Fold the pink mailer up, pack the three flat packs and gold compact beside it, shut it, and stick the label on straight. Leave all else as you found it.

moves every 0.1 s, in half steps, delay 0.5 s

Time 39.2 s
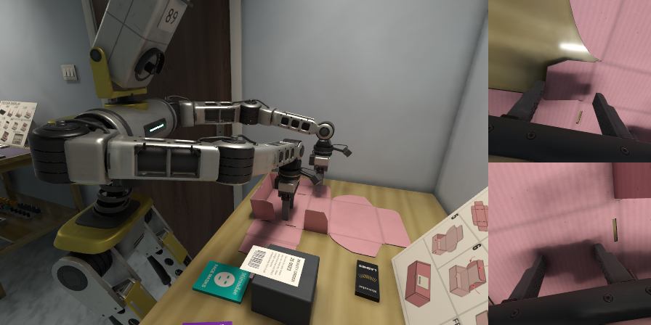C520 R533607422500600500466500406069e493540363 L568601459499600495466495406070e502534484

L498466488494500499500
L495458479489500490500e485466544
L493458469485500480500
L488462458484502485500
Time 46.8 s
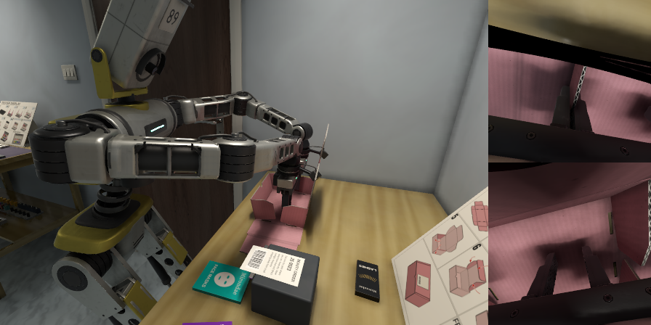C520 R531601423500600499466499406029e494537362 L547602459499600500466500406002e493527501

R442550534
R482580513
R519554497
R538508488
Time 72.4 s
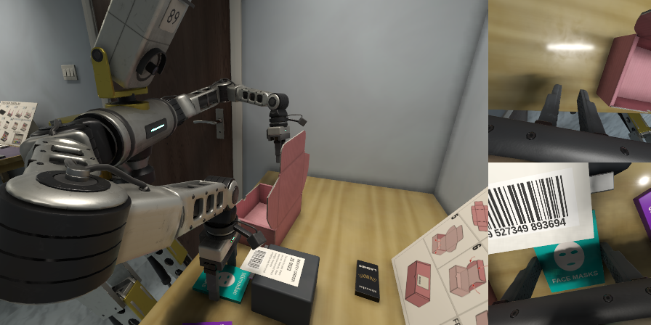C520 R487607352500600500469500405084e464528288 L531576462507598482456486411024e473516519

R500454500
R500410500
R503392507 L500500502
R509400518500502502500
R526430553500506502500e544454541
R545462588500510502500e582464575
R556486610500510500500e595476597
R560498614502510500500e585490604
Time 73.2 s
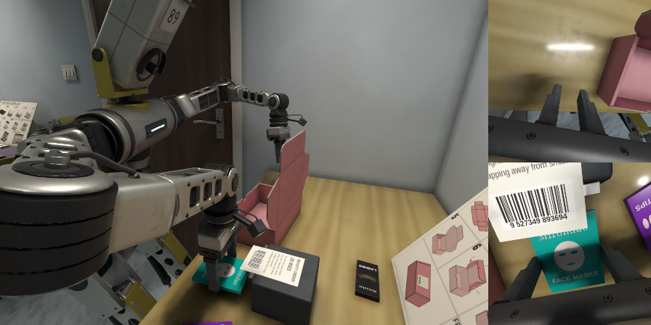C520 R487598352501600500469500405084e462524287 L531576462507598482456486411024e473516519

R559502616502512498500e575498608
R560506614500512498500e564506611
R553516603500510498500e550512601
R544526585502508498500e536518586
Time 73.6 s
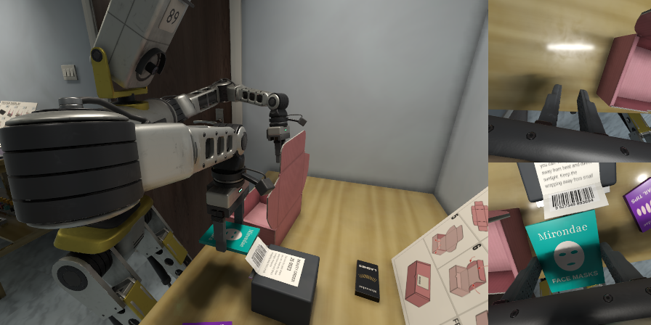C520 R493582362500600499465499406084e470515295 L531576462507598482456487411024e473516519

R525520548
R510508516
R502502500
hold
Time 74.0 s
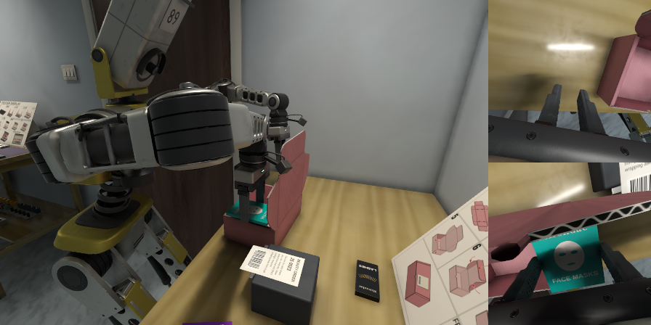C520 R505582387500600499457499410084e487514319 L531576462507598482456487411024e473516519

R500506498
R502534498
R502566498
R500580500
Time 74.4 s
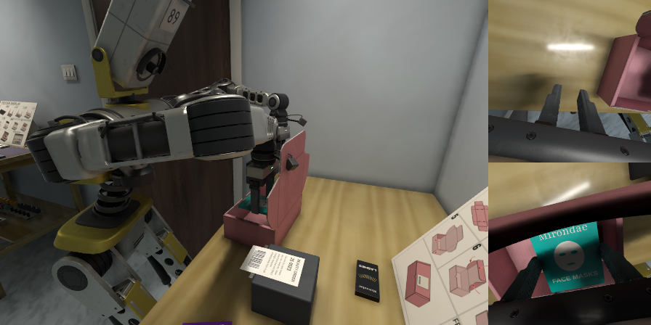C520 R511586399500600500454500411084e492516331 L531576462507598482456486411024e473516519

R500576500
R500558500
R500536500
R500514500
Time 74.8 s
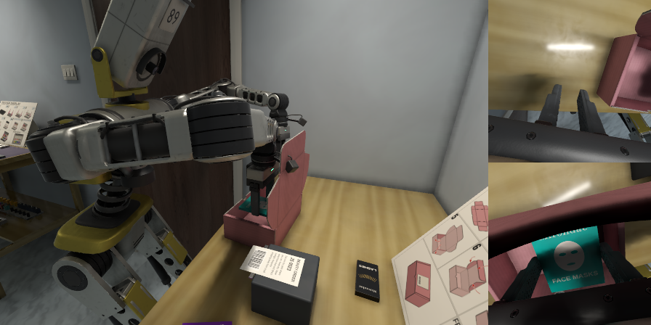C520 R511589399500600500454500411084e492518331 L531576462507598482456486411024e473516519

R500504500500500500514
R500500500500500500510
hold
hold
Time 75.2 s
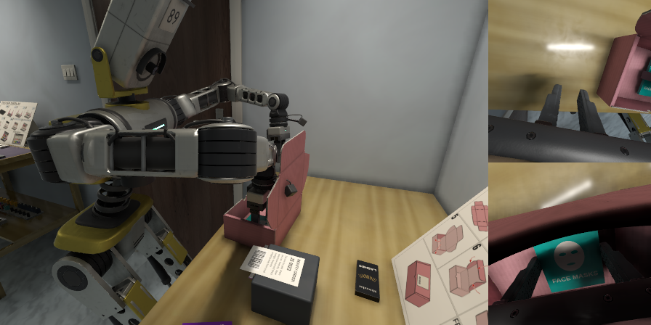C520 R511604399500600500454500411084e493526332 L531576462507598482456486411024e473516519

hold
hold
hold
hold
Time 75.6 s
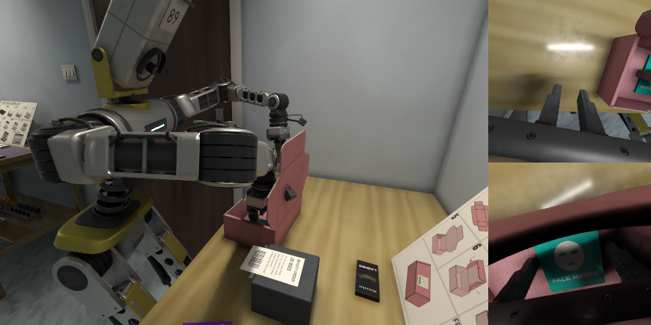C520 R511606399500600500454500411098e493528333 L531576462507598482456486411024e473516519

R500454500
R498410498500502500500
R495392491500504500500
R483406477500508502495
R462440446500522502500e470454441
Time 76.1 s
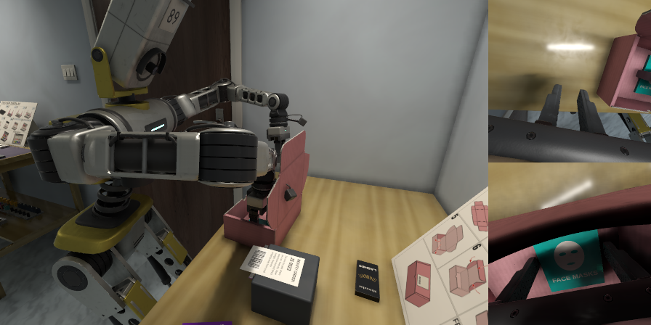C520 R511606399500600500454500411094e493528333 L531576462507598482456486411024e473516519

R438474414500534500495
R426494398500538500500
R427500394500540500495
R438502391498542502500
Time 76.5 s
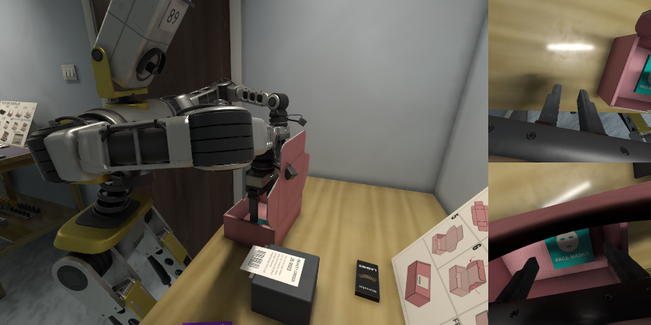C520 R510588397500600501452501412094e492520330 L531576462507598481456486411024e473516519

R455502386498542502497
R488502381500540502500e405510409
R518502379500540502496
R544502383500538502500
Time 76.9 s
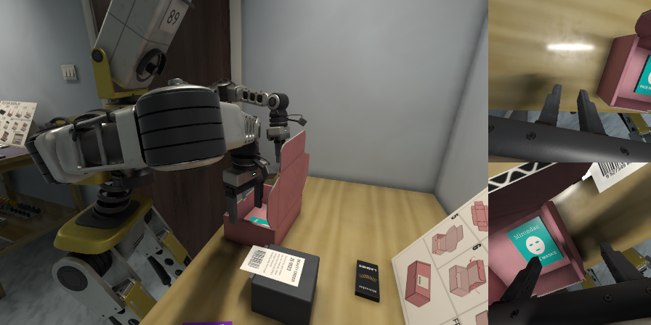C520 R498583379501600501433501426080e483513313 L531576462507598481456486411024e473516519

R561502392498538500500
R585502430498542500500
R609502472498544502497
R622502510498542502500e583486555
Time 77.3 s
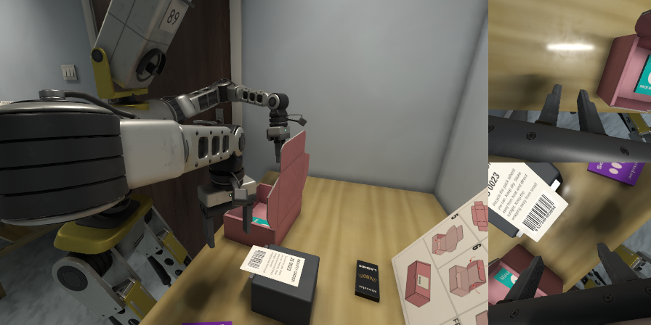C520 R491583355501600501414501449073e465514291 L531576462507598481456486411024e473516520

R625502531498540498500e591488570
R624500539498538498500e589496580
R623500541500538498500e584504588
R621502541500538498500
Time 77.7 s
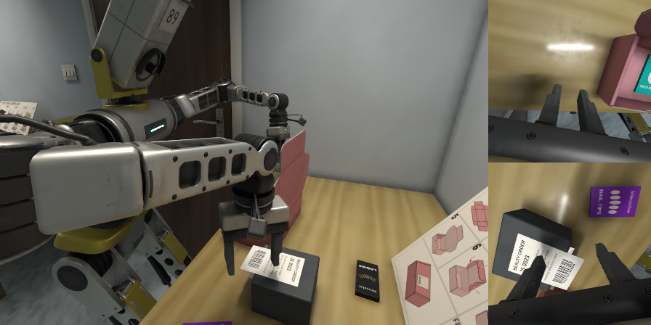C520 R503583337501600501404501473073e455518284 L531576462507598482456486411024e473516520

R618502538500536498496
R598506533498530498500
R577510526498522498500
R565514522500520498500
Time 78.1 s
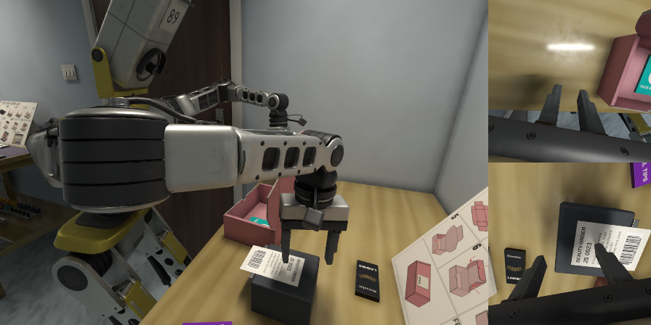C520 R529583342499600500400499503070e473516298 L531576462507598482456487411024e473516519

R560522519500518498500
R542552514498512498500
R523574510498506498500
R510554503
